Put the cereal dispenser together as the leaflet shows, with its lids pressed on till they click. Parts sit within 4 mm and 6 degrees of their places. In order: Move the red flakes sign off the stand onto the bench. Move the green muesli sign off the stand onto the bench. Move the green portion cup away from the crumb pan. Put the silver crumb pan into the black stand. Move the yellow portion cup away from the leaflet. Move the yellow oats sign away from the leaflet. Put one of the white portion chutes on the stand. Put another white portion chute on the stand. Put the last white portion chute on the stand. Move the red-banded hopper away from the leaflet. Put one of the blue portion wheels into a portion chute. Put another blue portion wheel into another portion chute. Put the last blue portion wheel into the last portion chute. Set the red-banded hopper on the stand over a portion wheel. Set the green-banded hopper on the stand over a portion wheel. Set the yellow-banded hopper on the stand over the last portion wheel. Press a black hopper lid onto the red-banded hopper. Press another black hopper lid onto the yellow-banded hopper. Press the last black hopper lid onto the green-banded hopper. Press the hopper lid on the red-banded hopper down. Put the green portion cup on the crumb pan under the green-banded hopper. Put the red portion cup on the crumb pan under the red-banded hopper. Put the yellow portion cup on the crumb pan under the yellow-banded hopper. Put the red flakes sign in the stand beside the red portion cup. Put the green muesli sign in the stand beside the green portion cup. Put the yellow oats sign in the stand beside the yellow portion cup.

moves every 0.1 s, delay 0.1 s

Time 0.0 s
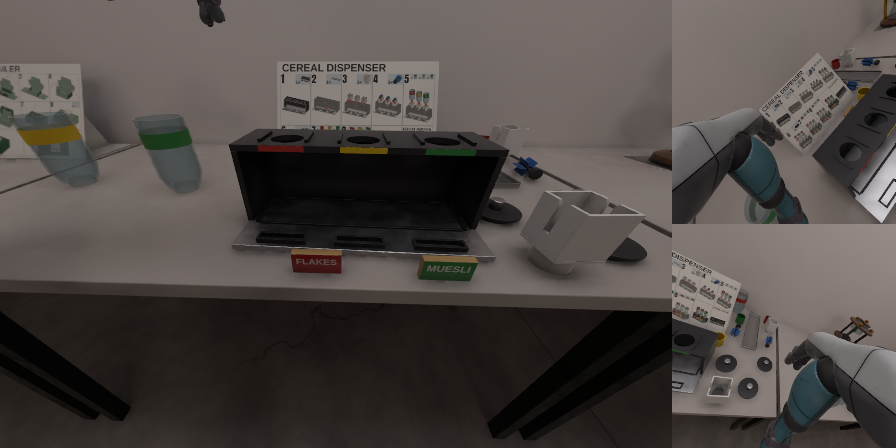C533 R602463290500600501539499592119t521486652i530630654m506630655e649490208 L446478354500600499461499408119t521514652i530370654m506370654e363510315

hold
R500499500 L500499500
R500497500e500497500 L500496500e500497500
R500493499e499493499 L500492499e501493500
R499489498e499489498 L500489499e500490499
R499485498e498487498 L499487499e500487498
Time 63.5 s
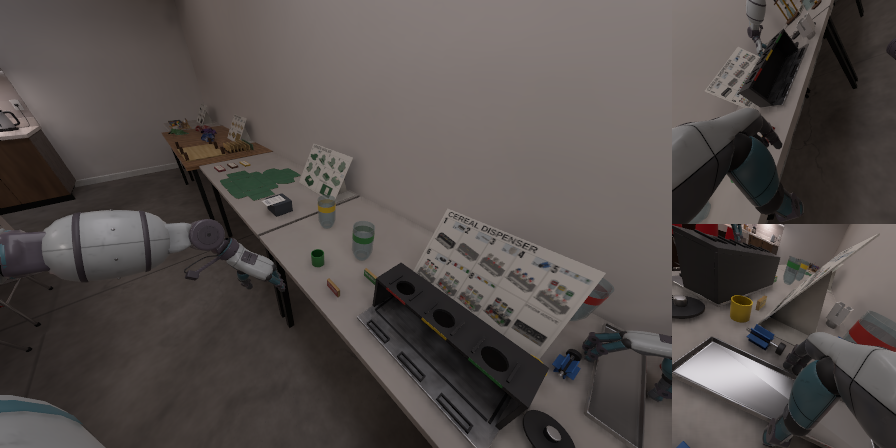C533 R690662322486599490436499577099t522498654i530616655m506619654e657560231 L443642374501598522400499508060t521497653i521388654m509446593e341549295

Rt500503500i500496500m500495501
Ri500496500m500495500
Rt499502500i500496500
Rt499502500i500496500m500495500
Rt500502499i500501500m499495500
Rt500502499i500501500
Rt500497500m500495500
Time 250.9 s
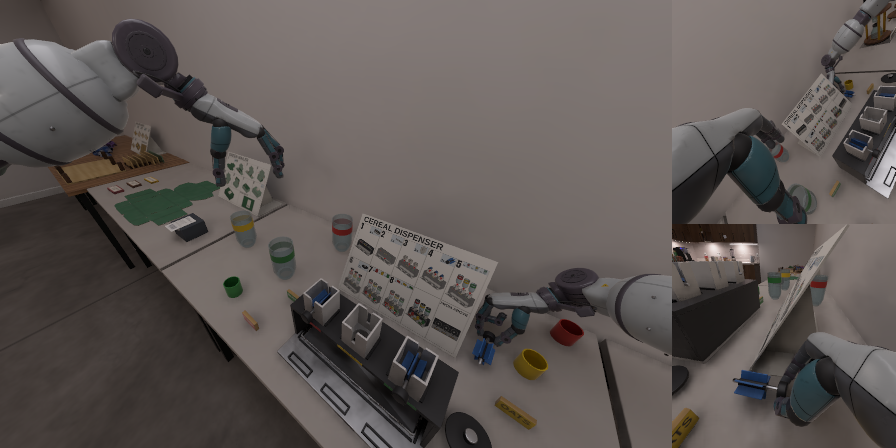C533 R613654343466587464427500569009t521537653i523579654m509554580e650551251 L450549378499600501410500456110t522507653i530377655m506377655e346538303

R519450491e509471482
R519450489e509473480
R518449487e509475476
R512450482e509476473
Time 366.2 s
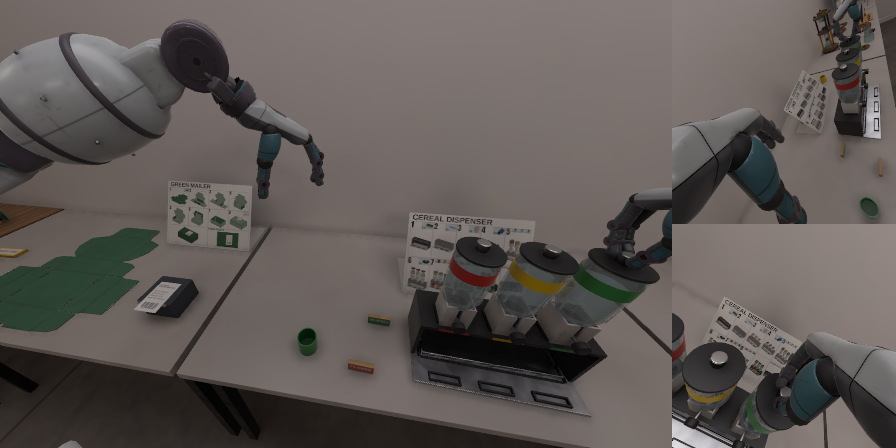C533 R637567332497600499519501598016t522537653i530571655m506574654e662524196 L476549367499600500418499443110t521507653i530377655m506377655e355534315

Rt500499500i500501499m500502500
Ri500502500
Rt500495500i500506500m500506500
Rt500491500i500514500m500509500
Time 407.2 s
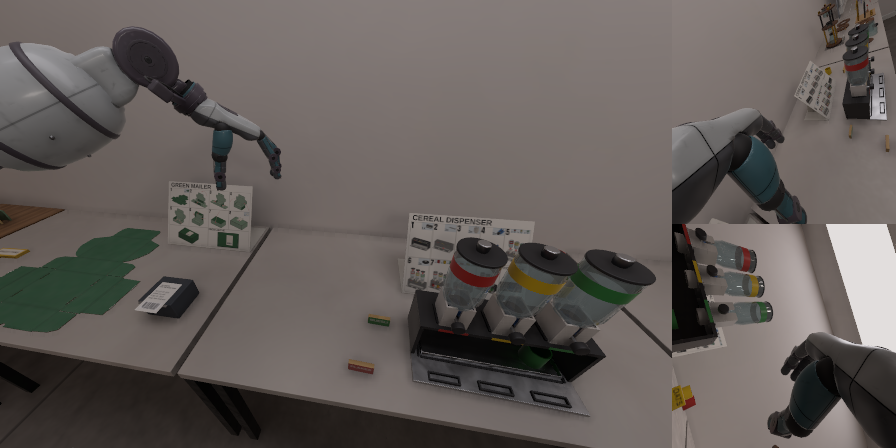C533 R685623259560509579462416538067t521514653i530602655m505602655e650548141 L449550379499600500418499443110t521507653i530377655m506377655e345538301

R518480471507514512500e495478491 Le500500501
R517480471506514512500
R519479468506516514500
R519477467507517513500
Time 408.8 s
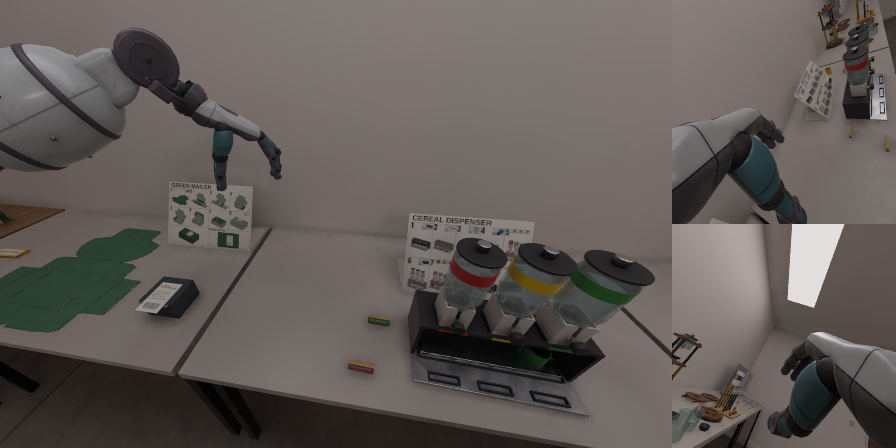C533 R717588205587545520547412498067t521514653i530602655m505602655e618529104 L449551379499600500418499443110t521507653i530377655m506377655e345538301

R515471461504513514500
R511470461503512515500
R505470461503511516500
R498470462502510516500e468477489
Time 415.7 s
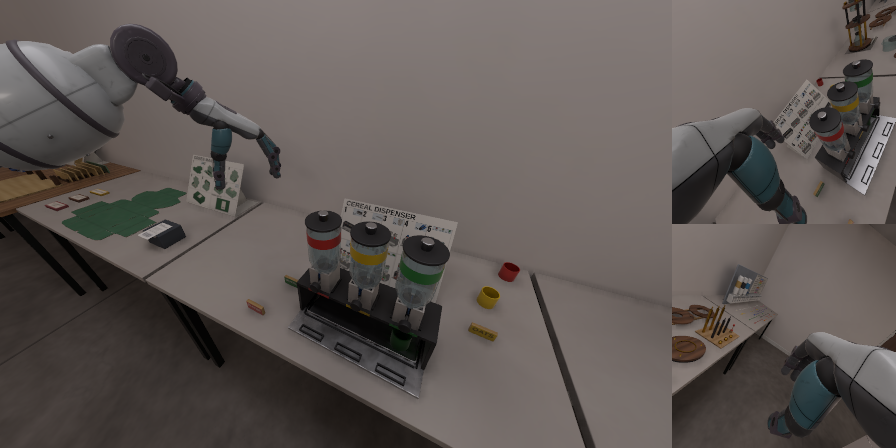C533 R683547150524597490589474462067t521514653i530602655m505602655e573533081 L448550379499600500418499443110t521507653i530377655m506377655e345538301

B504460513
B504461512
B503461512
B503462512
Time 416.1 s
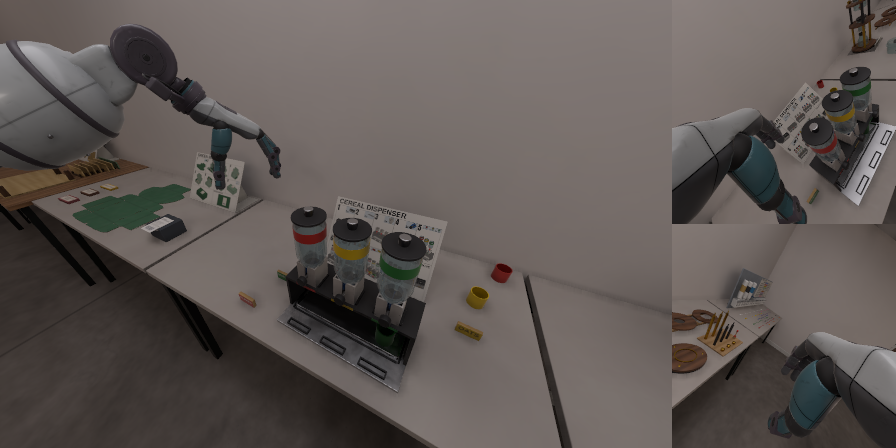C533 R683547150524597490589474462067t521514653i530602655m505602655e573533081 L448550379499600500418499443110t521507653i530377655m506377655e345538301

B503463512
B504464511
B504465511
B503466511
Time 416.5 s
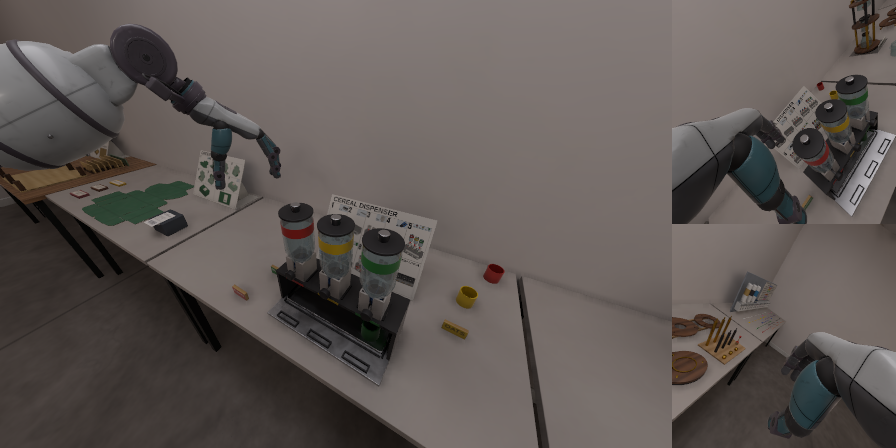C533 R683547150524597490589474462067t521514653i530602655m505602655e573533081 L448550379499600500418499443110t521507653i530377655m506377655e345538302

B503467511
B503467510
B503468510
B503470509
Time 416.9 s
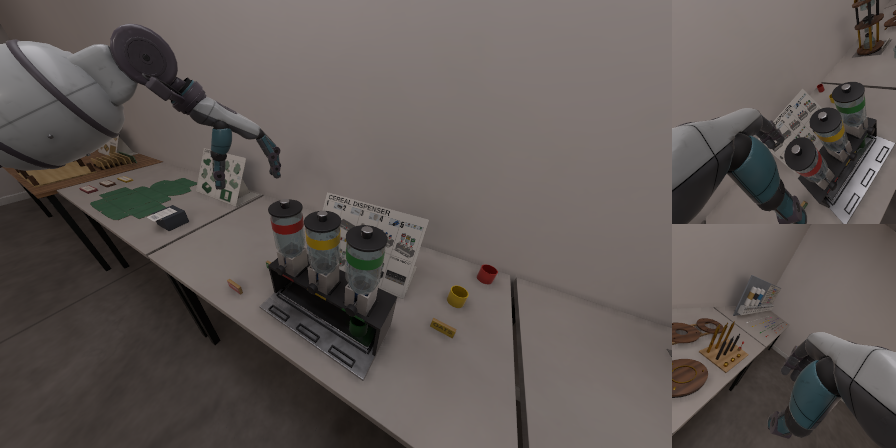C533 R683547150524597490589474462067t521514653i530602655m505602655e575533080 L448550379499600500418499443110t521507653i530377655m506377655e346538300

B503472509
B502473509
B502474509
B502475508
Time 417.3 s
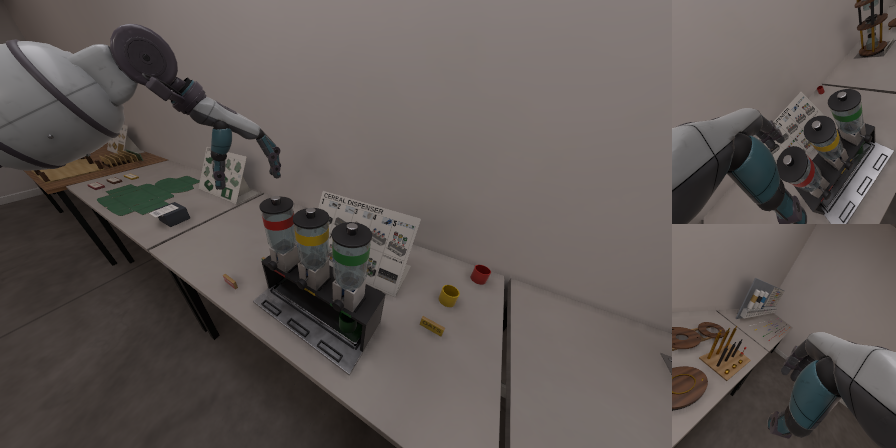C533 R683547150524597490589474462067t521514653i530602655m505602655e573533080 L448550379499600500418499443110t521507653i530377655m506377655e344538301

B502477507
B502479506
B502480506
B502481506
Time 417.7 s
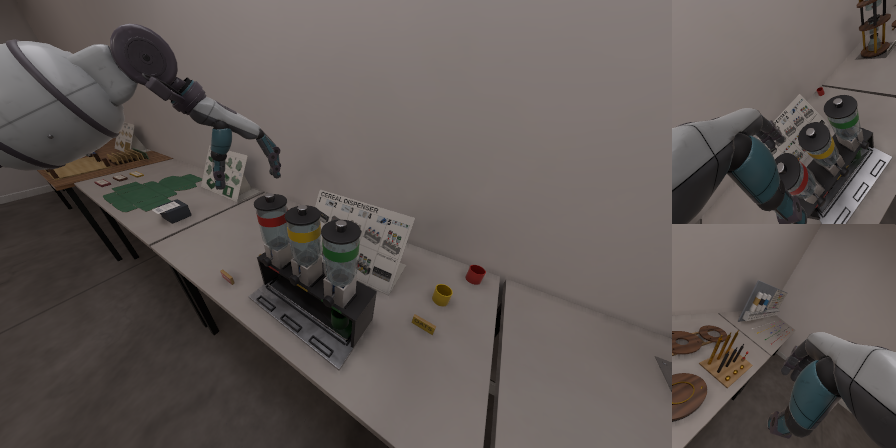C533 R683548150524597490589474462067t521514653i530602655m505602655e574533081 L448550379499600500418499443110t521507653i530377655m506377655e345538301

B502483506
B501485505
B501486504
B501488504
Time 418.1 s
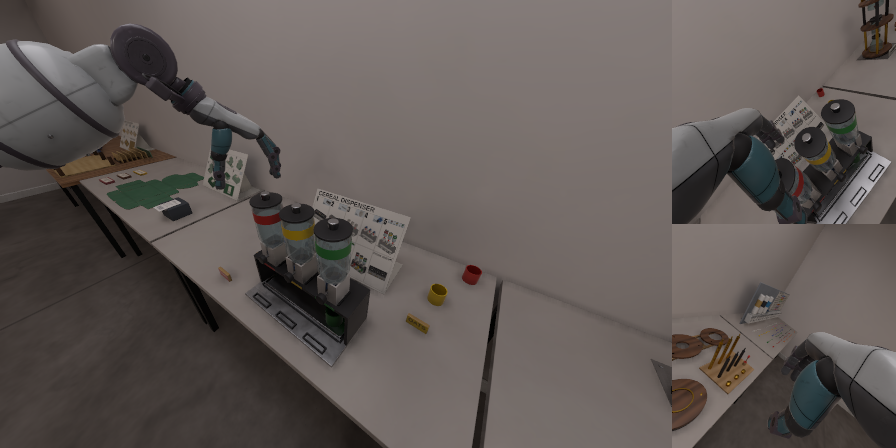C533 R683547150524597490589474462067t521514653i530602655m505602655e573533081 L448550379499600500418499443110t521507653i530377655m506377655e344538301

B501489503
B501491503
B501493502
B500495502
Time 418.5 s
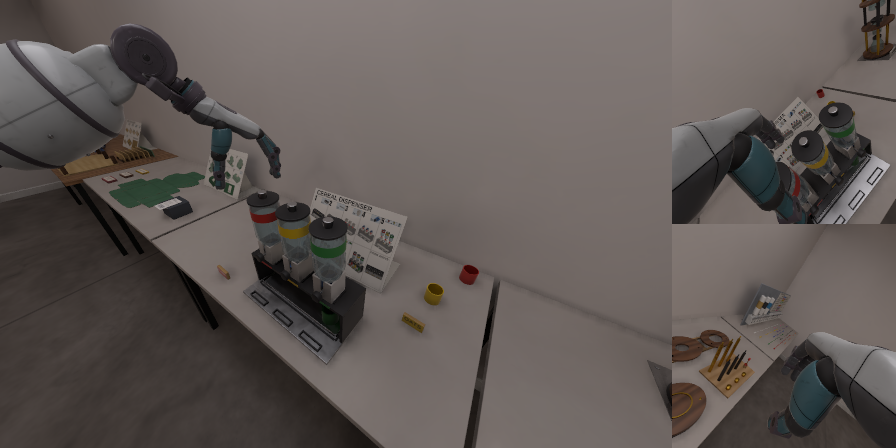C533 R683547150524597490589474462067t521514653i530602655m505602655e573533081 L448550379499600500418499443110t521507653i530377655m506377655e345538301

B500496501
hold
hold
hold
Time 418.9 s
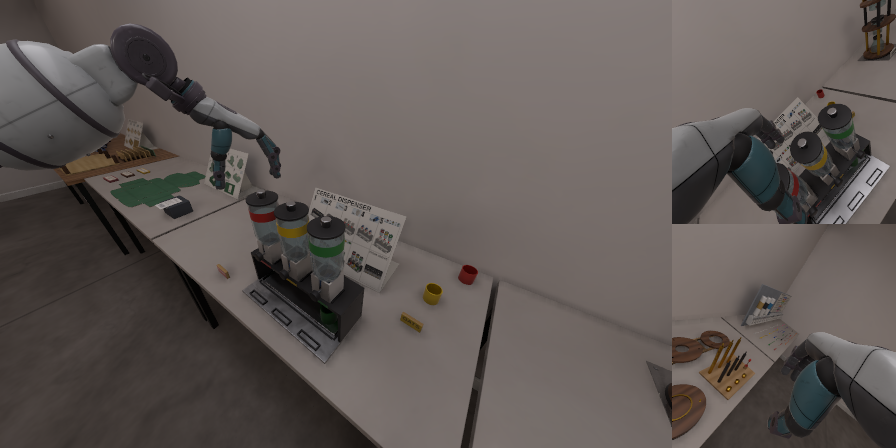C533 R683547150524597490589474462067t521514653i530602655m505602655e573533081 L448550379499600500418499443110t521507653i530377655m506377655e345538301

hold
L507493493499500500500t500497500i500503500m500503500
L516487486498499501500t500493500i500507500m500507500
L533487485497498502500t500490500i500509500m500510500
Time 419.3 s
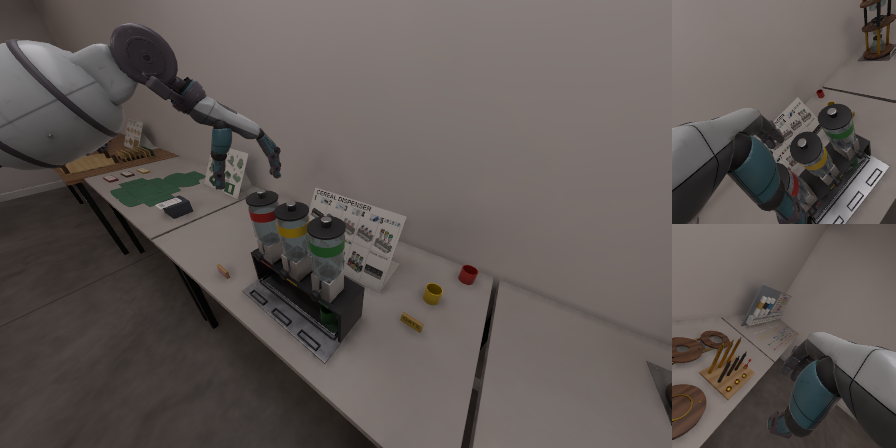C533 R683547150524597490589474463067t521514653i530602655m505602655e573533080 L449549378499600499418499443108t521506653i530378655m506378655e345538302

L547492488495498502500t500490500i500510500m500511500
L556497492495498502500t500489500i500510500m500511500
L557499495497497502500t500498500i500502500m500501500e535491540
L557499495499497502500t500492500i500505500m500502500e537489538
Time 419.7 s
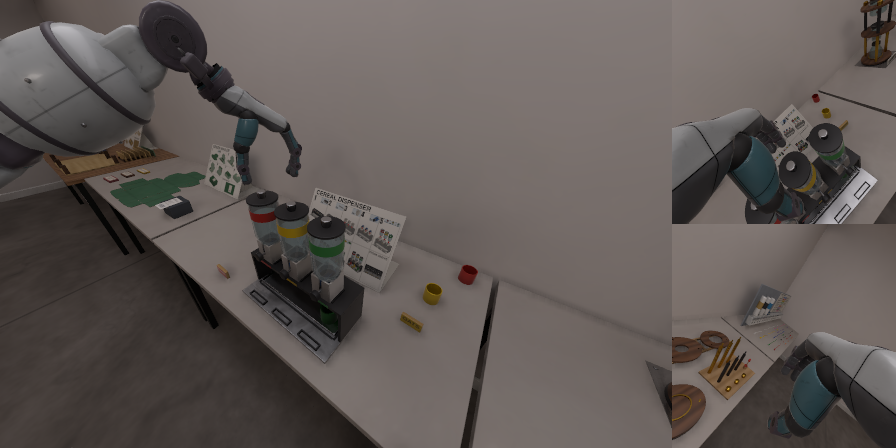C533 R683547150524597490589474462067t521514653i530602655m505602655e573533081 L470545372496600493420493440081t521493654i530392655m506392655e359535319

L557499494500496501500t500500499i500502500m500502500e539489536
L557500493502496501500t500501500i500500499m500501500
L558500494505496502500t500494500i500505500m500504500
L558500495507495502500t500499500i500501500m500501500
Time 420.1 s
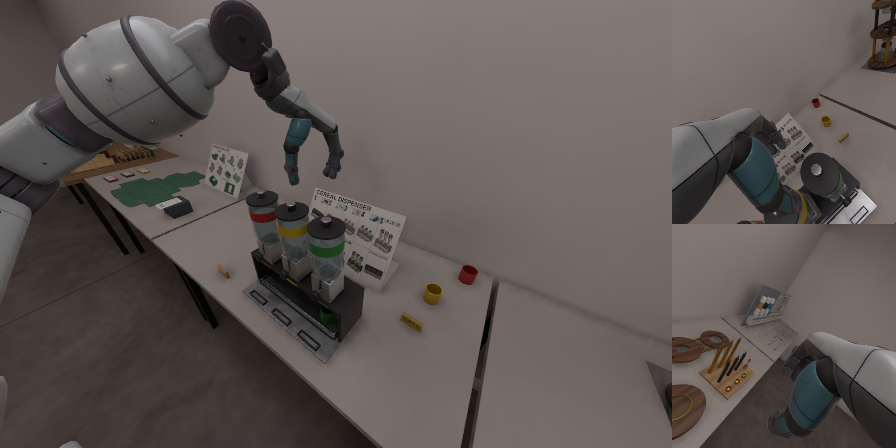C533 R683547150524597490589474462067t521514653i530602655m505602655e573533081 L494545370494600493424491436079t521492653i530393654m506393655e377530335

L558501494509495502500e550486529
L558501493511495503500t500502500e551482526
L558500492513495503500i500499500
L558500492515495504500
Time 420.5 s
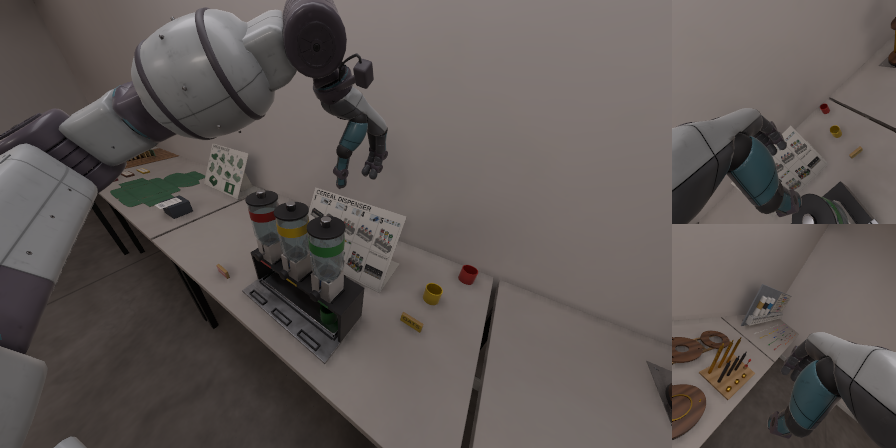C533 R683547150524597490589474462067t521514653i530602655m505602655e573533080 L518545368489599506429497429075t521490653i530395655m506394655e399524346

L558502492517494505500e567481520
L558503493518495505500e570479515
L558505494519495506500e570479511
L556507496519496506500e571481506
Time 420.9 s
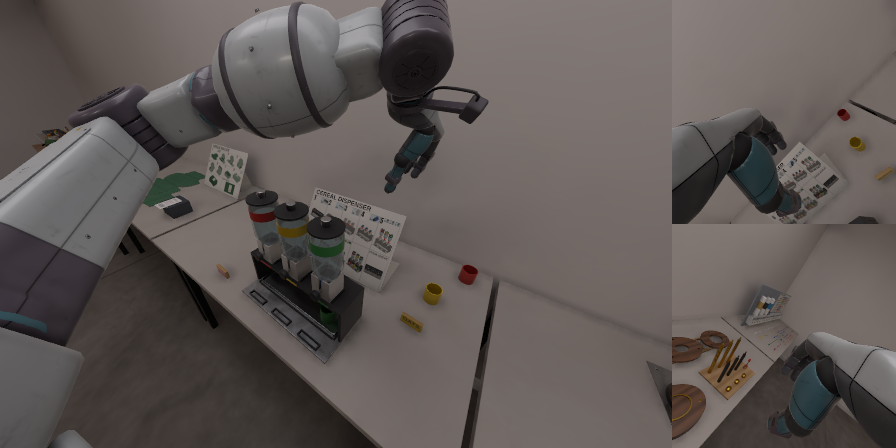C533 R683547150524597490589474462067t521514653i530602655m505602655e573533080 L542546366481594527435509425075t521490653i530395655m506394655e428515353

L554514497519496507500e572488503
L552517501519497507500e569491499
L550523504519498508500e569495495
L548529507519499509500e564499493
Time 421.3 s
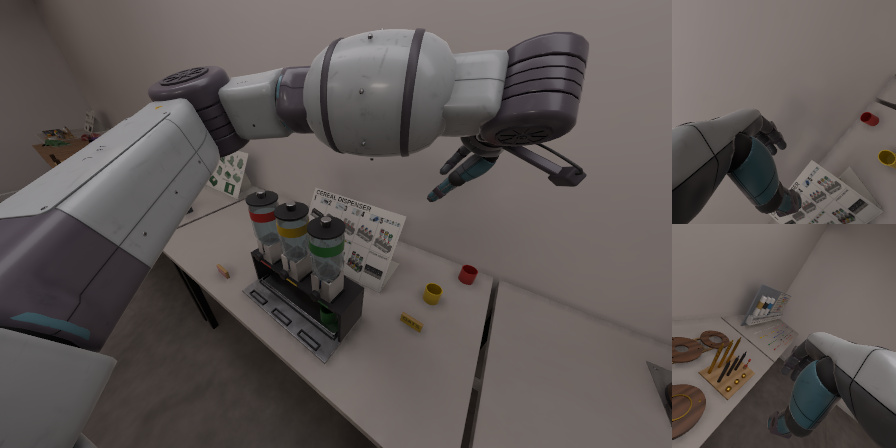C533 R683547150524597490589474462067t521514653i530602655m505602655e573533081 L562550366471584547438521425075t521490653i530395655m506394655e450512354

L546534510518500510500e561504491
L542540513517501510500e557511490
L538542516516503510500e549514490
L534546518513505510500e541518491
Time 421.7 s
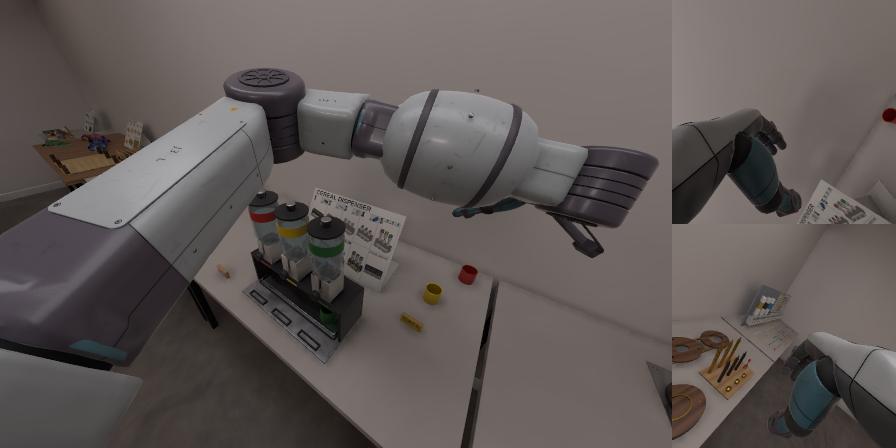C533 R683548150524597490589474462067t521514653i530602655m505602655e573534081 L583565372459562567434531431075t521490653i530395655m506394655e482515349

L530548519511506510500e535521492
L528548520509508510500e529522493
L527549521507510510500e522523495
L526548522504512510500e517523496
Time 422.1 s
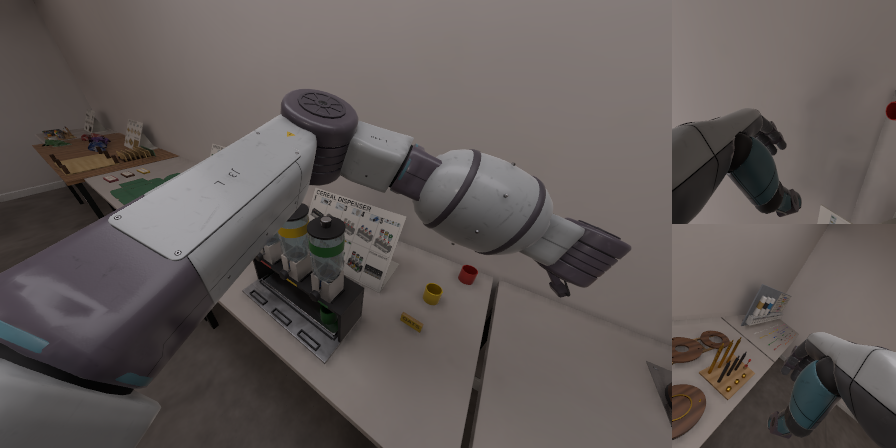C533 R683547150524597490589474463067t521514653i530602655m505602655e573533081 L596583379458545579424530442075t521490653i530395655m506394655e496524345

L525548522502513510500e513522497
L525547521500515509500e504531502
L525548521497516509500e497538505
L524547523495517508500e496531504
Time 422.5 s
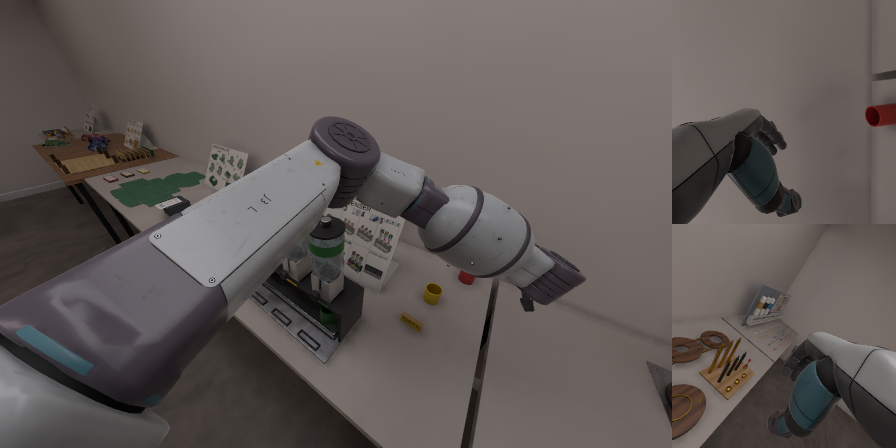C533 R683547150524597490589474463067t521514653i530602655m505602655e573533081 L608603388468537587411520458075t521490653i530395655m506394655e500536345

L524546524494518507500e493532504
L524547522493518507500e491537504
L523547522491518507500e495532502
L523546523492517505500e502525497
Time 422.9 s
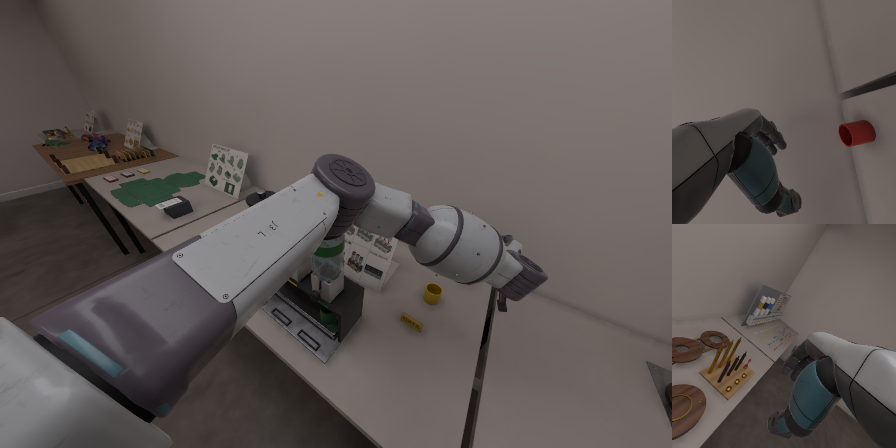C533 R683547150524597490589474463067t521514653i530602655m505602655e573533081 L619620395482541589403508476075t521490653i530395655m506394655e500547345

L522545521493514504500e508527493
L519543517495509502500e509539490
L514540513e506548488
L506533509e502545490
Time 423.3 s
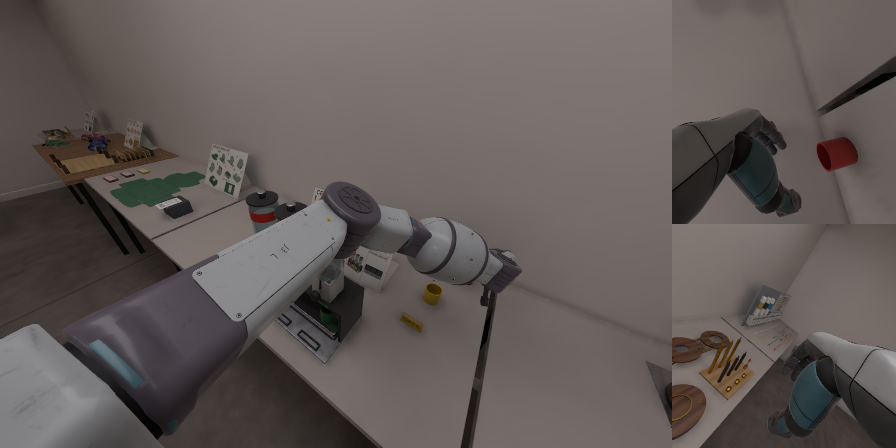C533 R683548150524597490589474462067t521514653i530602655m505602655e573534081 L630640404495549587400500494075t522490653i530395655m506394655e505562341

L499502500500500500500
hold
hold
hold
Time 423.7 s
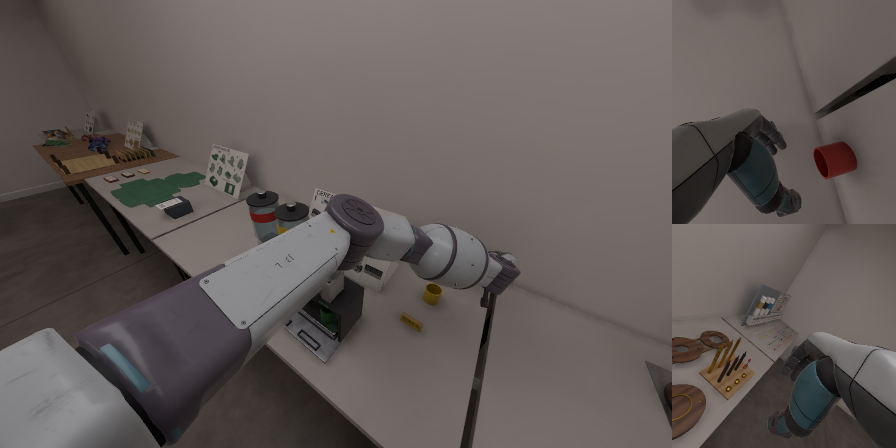C533 R683548150524597490589474462067t521514653i530602655m505602655e574534081 L631640404495548587400501494075t522490653i530395655m506394655e505562341

hold
L500501501
Le503494499
L500502502500500500500e504490499
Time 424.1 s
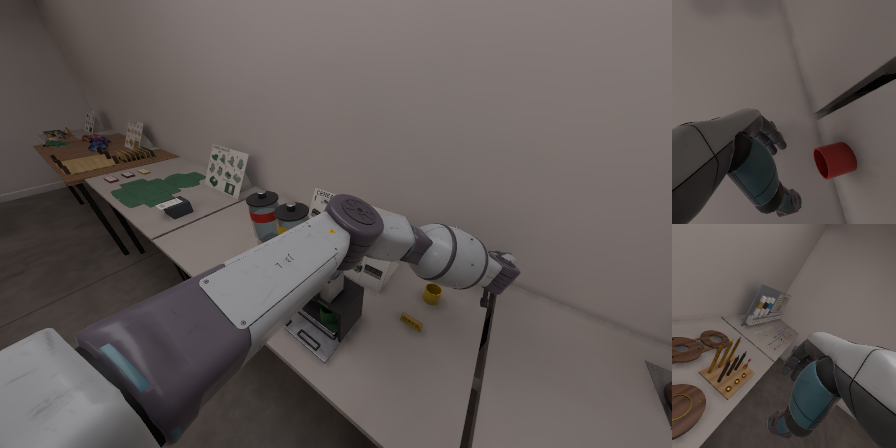C533 R683548150524597490589474462067t521514653i530602655m505602655e573534081 L631640404495549587400501494075t522490653i530395655m506394655e506562341

L499499503e504489499
Le502494499
hold
hold
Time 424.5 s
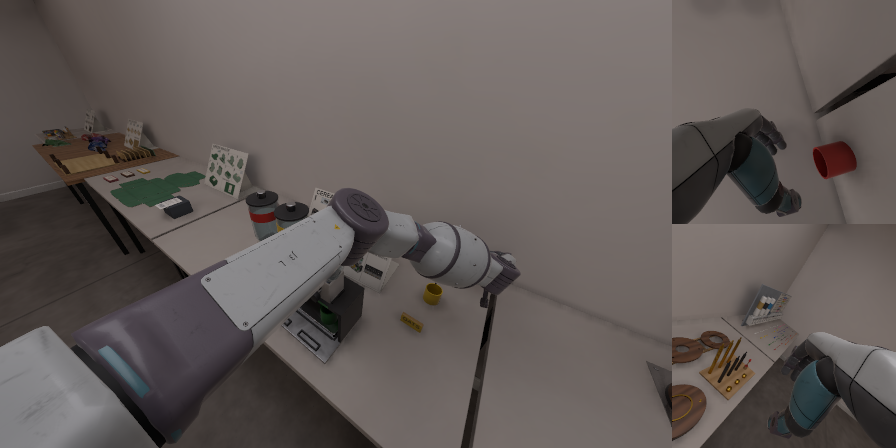C533 R683548150524597490589474462067t521514653i530602655m505602655e573534080 L631640404495548588400501494075t522490653i530395655m506394655e507559340

hold
hold
Le505492498
L500500499e510483496
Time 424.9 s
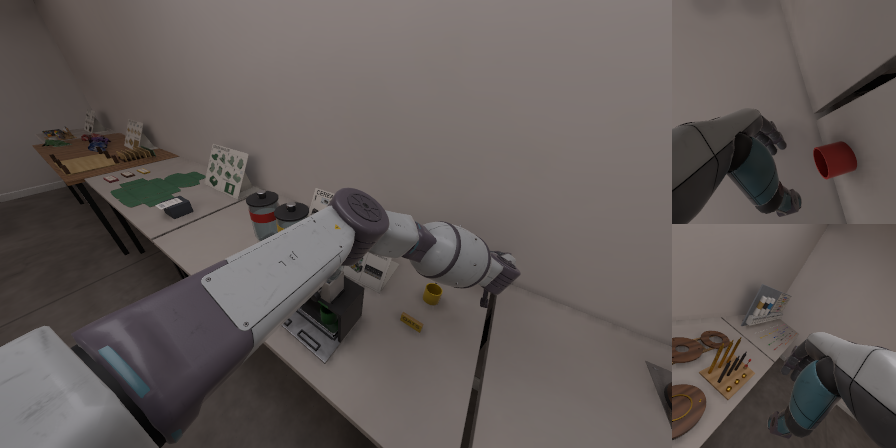C533 R683548150524597490589474463067t521514653i530602655m505602655e573534081 L631640404495548587400501494075t522490653i530395655m506394655e507559340

Le513478495
Le514479494
Le514480493
Le510487495
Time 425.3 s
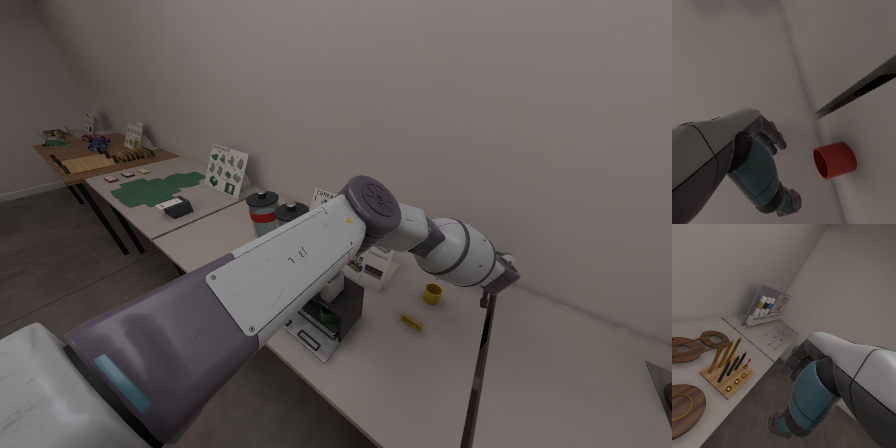C533 R683548150524597490589474462067t521514653i530602655m505602655e573534081 L631640404496548588400501494075t522490653i530395655m506394655e513549338

hold
L500501500
hold
hold
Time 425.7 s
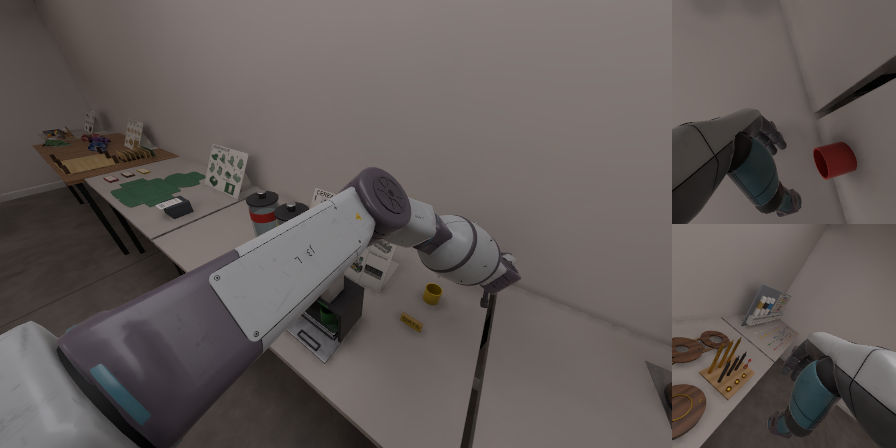C533 R683548150524597490589474463067t521514653i530602655m505602655e573534081 L631640404495548587400501494075t522490653i530395655m506394655e514548337

R500500500
L500503502
L499507505499501500500
L499513505e495517502
L499517504499500500500e493526502
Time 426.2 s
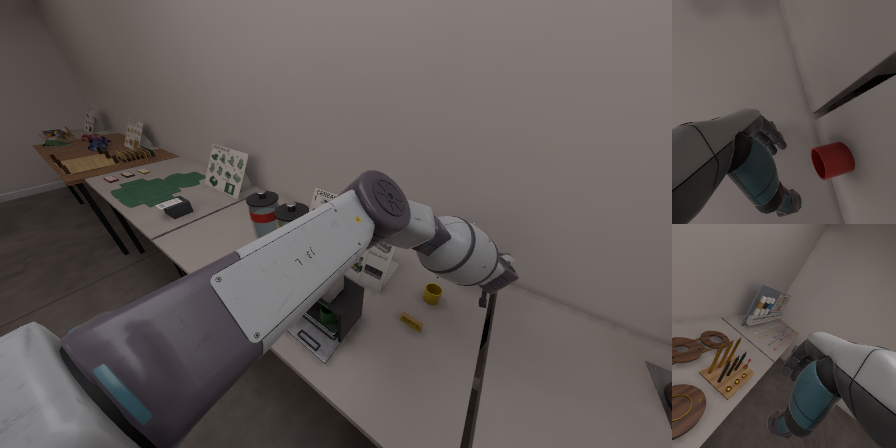C533 R683548150524597490589474462067t521514653i530602655m505602655e573534081 L631643405496549587400500495075t522490653i530395655m506394655e513551337

L500519501e494528500
L500515501e496522500
L500510499e497514500
hold
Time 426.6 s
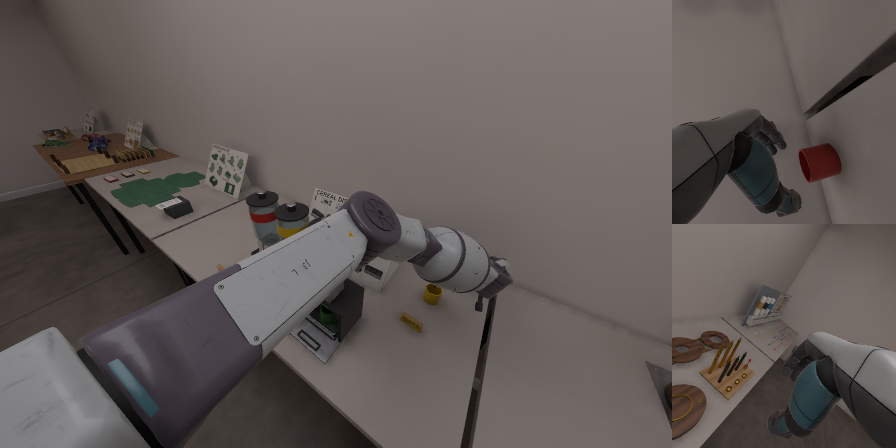C533 R683548150524597490589474463067t521514653i530602655m505602655e573534081 L631650405495550587400500495075t522490653i530395655m506394655e511560337

hold
hold
L500501500
hold
hold
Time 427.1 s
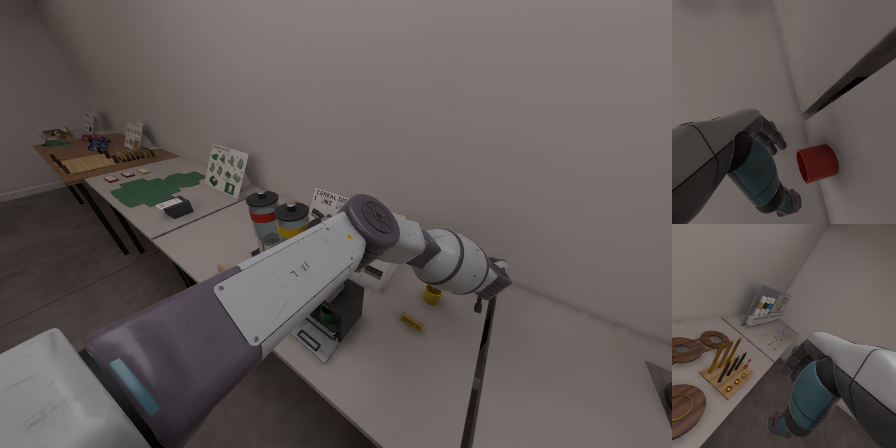C533 R683548150524597490589474462067t521514653i530602655m505602655e573534081 L631650405496550587400500495075t522490653i530395655m506394655e511561337

hold
L497508499e495511501
L495517497e491523501
L495527498e490535498
L498528500e493539494
